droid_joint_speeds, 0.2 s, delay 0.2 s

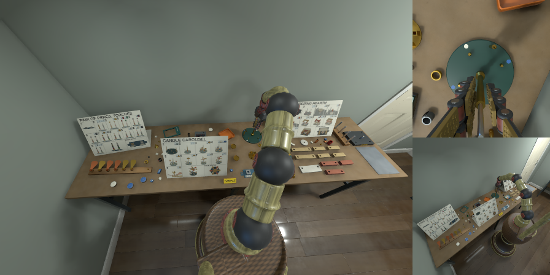R joints 41 43 23 60 1 54 -133, 596 -479 118, 1 0 -100, 100 3 1, 18. Torso joints 273. Base. Camera 49 158 938, 57 -22 -79, -36 -93 0

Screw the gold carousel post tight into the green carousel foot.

[0.00, 0.00, 0.00, 0.00, 0.00, 0.00, 0.00, 1.00, 0.000, 0.000, 0.000, 0.00]
